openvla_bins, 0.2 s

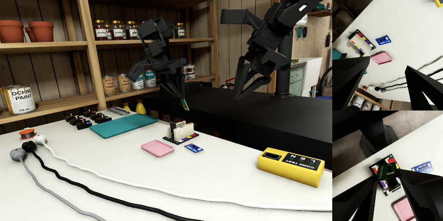R 39 -44 592, 43 85 30, 37 14 -92, 27. L 156 -44 434, -41 78 47, -23 42 -88, 46. Camera 248, -9 -96 -26

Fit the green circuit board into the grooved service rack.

129 133 131 114 94 149 66 128 128 128 128 128 128 179
